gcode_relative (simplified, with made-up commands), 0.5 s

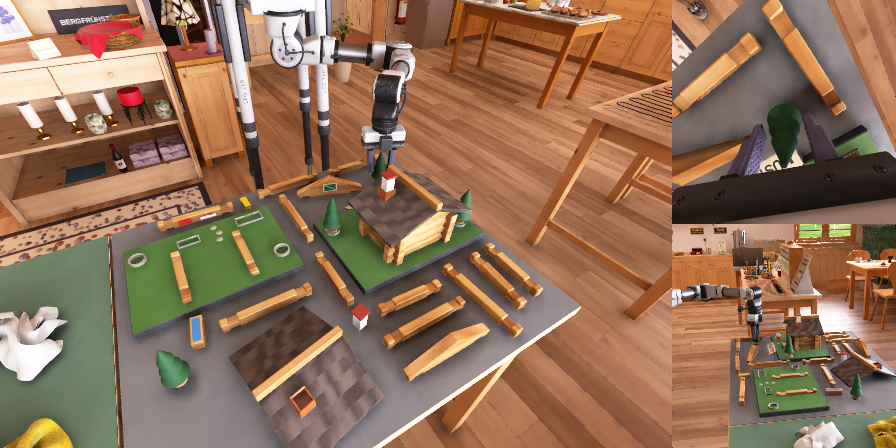R 679 141 853, 0 0 -100, 24 97 0, 48. Base. Camera 1400 -266 1372, -69 26 -67, 35 94 0

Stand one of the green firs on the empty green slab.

G91 G1 X0.0 Y0.0 Z14.0 A0.0 B0.0 C0.0 S24.3
